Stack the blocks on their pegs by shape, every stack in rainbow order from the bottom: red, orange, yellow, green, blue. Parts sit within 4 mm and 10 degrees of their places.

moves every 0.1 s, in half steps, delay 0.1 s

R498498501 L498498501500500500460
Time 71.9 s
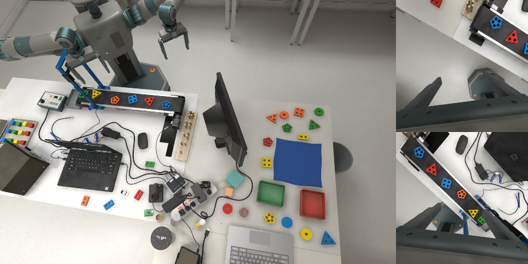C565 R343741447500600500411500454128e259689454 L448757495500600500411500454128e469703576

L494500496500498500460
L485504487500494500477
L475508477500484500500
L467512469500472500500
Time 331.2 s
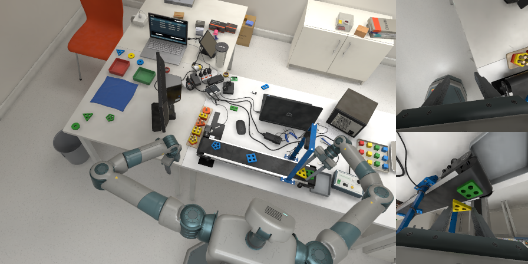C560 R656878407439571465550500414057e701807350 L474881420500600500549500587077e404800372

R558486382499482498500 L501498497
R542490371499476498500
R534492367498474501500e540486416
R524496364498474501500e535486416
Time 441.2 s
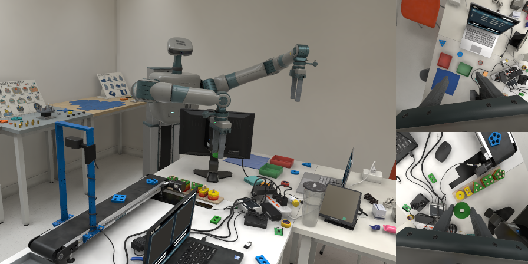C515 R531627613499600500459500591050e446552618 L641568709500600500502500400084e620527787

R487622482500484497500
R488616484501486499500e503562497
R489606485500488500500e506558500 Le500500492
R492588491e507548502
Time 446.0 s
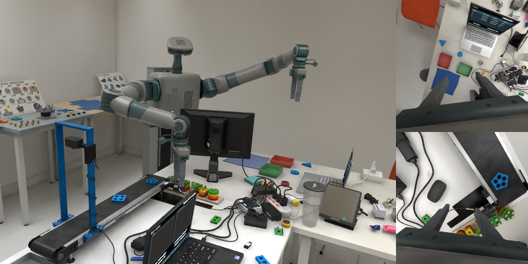C515 R485650588501600500470500595078e407566615 L641568709500600500502500400084e620527788

R376488446500520503500e423496520
R376488446500520503500e426492523
R378486447499520501500
R379486446500520500500
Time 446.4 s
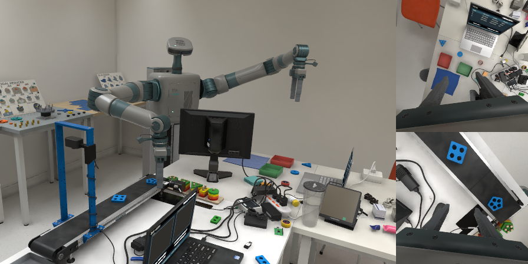C515 R464648578500600500482500598078e392565618 L641568708500600500502500400084e620527787

R376486446500520500500
R379488446500518500500
R385492449499516501500
R396496455499514501500
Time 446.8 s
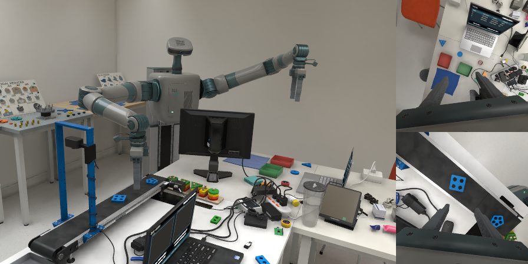C515 R443646568501600500493500600078e379565623 L641568708500600500502500400084e620527787

R412506464e478504509
R433514472e488504505
R460520483
R479522492
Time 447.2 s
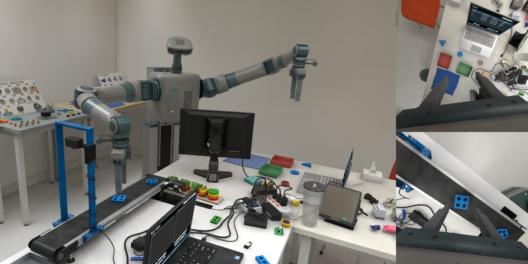C515 R428648562501600500498500600078e373566626 L641568708500600500502500400084e620527787

R493514498
hold
hold
hold
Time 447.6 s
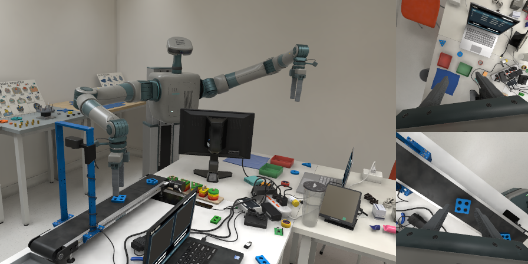C515 R426650561500600500498500600078e373567626 L641568708500600500502500400084e620527787

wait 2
R501498504
hold
R501498504
hold
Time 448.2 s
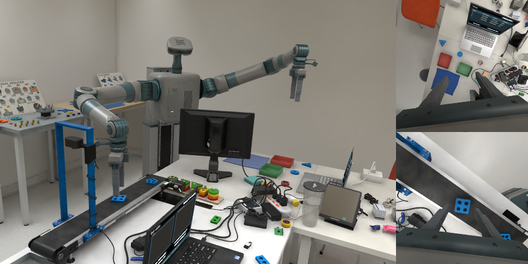C515 R427650561500600500498500600078e373567626 L641568708500600500502500400084e620527787

hold
R500512503500502500500
R500528506501504501500
R500542506
R501548504500502500500
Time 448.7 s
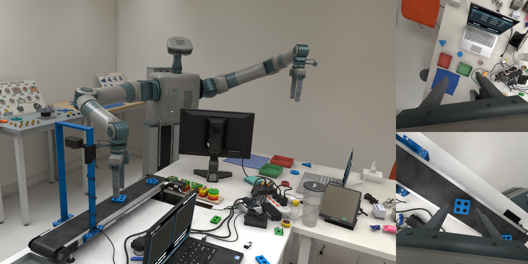C515 R427653561500600500500500600078e373568626 L641568708500600500502500400084e620527787

R500540503
R499528501
R499514501
hold
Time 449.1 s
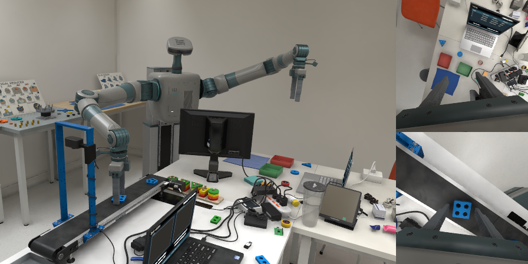C515 R427660561500600500500500600078e374571625 L641568708500600500502500400084e620527787

hold
R501498501500500500460
R501498501500500500460
R500498503500500500460
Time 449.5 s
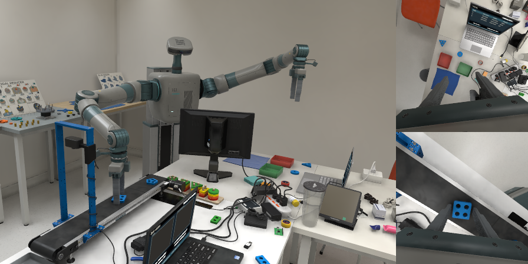C515 R427661561500600500501500600053e374571625 L641568708500600500502500400084e620527787

R500498503500500500490
R500498503500500500490
R500498503500500500490
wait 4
R501484504
R507468510500498500500
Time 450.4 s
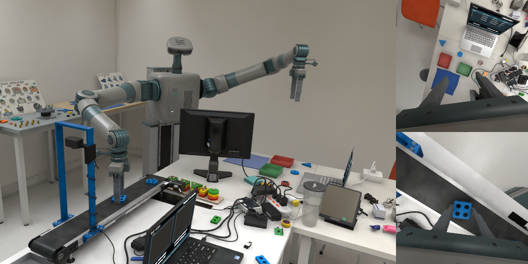C515 R427661562500600500501500600052e374571625 L641568708500600500502500400084e620527787

R521452529500492500500
R539446554500484500500
R556446576500474500500e491476505 Le499500493
R570446591500466500500e499474501
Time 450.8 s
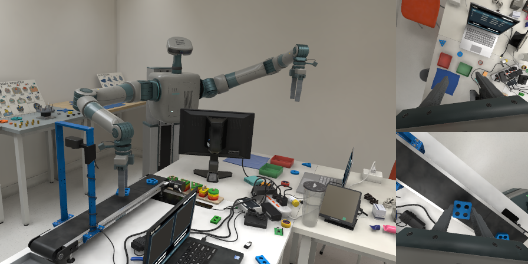C515 R431653567500600500494500600052e372569626 L641568708500600500502500400084e620527787

R578454599501460499500
R582464604503458500500
R586474605503456500500
R589482605503454500500
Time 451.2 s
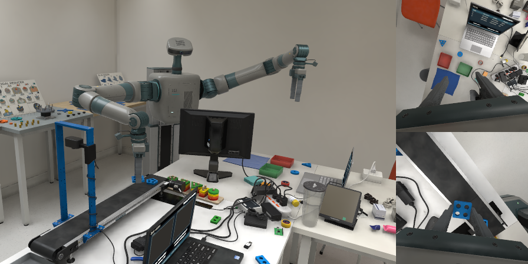C515 R445646584500600499471501596052e371565627 L641568709500600500502500400084e620527787

R591484604501454499500
R589486603501454499500e549488476
R591486601501452499500e562486473
R592486600501452499500e573486470
